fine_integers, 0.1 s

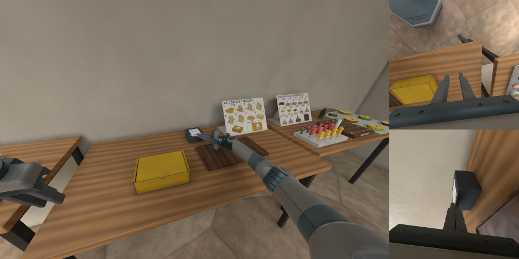R 928 -279 80, 78 62 -12, -15 -1 -99, 0. L 468 305 230, 34 -1 -94, 4 100 1, 30. Base. Head -16 29. Camera 142 -24 581, 84 -24 -48, -27 -96 0
92802,-27879,8025,-15212,8218,-6064,25,46840,30458,22964,516,27927,-9,3015,0,0,0,-2760,4978

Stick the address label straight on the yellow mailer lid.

92708,-27898,8694,-15252,8296,-6011,148,46849,30436,22979,519,27929,2,3015,-3,3,3,-2751,4984
